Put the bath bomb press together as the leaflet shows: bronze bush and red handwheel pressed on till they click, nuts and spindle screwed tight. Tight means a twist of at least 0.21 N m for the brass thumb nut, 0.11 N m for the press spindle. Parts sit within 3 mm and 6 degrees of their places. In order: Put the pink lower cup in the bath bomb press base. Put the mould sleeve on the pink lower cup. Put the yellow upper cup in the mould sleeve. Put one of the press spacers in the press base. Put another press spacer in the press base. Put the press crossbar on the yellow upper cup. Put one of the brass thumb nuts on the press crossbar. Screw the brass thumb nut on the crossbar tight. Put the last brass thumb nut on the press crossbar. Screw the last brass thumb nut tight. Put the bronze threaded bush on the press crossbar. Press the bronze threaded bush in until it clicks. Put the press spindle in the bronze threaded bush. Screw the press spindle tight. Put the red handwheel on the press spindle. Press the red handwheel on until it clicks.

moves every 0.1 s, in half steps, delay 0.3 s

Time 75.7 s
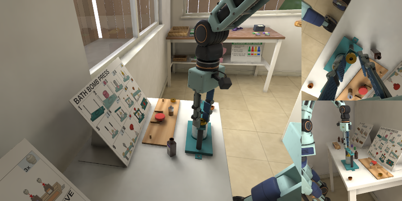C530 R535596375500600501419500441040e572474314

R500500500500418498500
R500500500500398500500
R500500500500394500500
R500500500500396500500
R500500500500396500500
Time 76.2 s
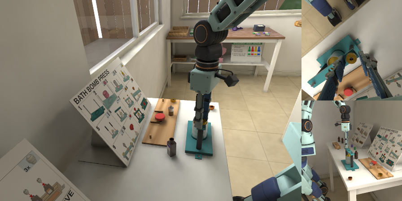C530 R535596375500600501451501413040e574473317

R502500500500396500500
R500500498500396500500
R498500499500394500500
R500500500500394500500
R500498500500396500500
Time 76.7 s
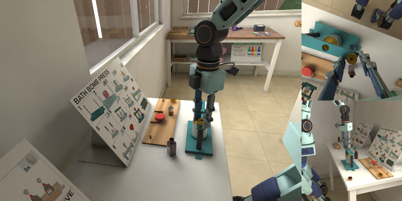C530 R535596375500600501546501411040e582469327

R500500500501396498500
R500500500501394498500
R500500500500394500500
R502500500500394500500
R502500500500394500500
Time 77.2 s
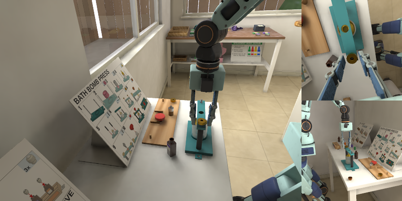C530 R535596375500600501600500491040e585468331

R500500500500394498500
R500500502500396498500
R500500500500396500500
R500500500500394500500
R500500500500396500500
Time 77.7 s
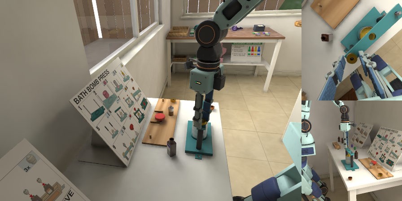C530 R536596375500600501562499579040e587467334

R499500502500396500500
R500500502500396500500
R500500500501396498500
R500500500501394498500
R500500500500394500500
